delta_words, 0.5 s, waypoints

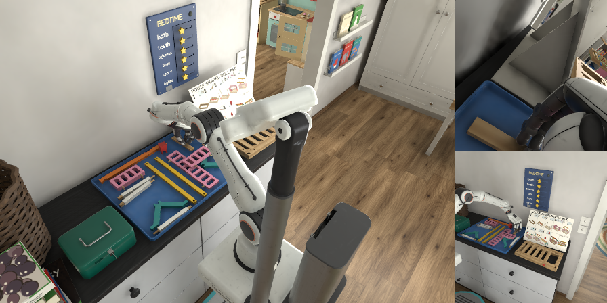R -201 1046 1246, 0 100 0, 70 0 71, 4, tips 21 53 176, 34 75 178, 9 80 178, -14 59 81, -31 59 74. Base. Camera 1086, 1 67 75, 100 -2 0

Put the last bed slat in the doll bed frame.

R up 36 tipaway 0 close 4t502511496i499497498m500494497r499502498l500501499 B500500500
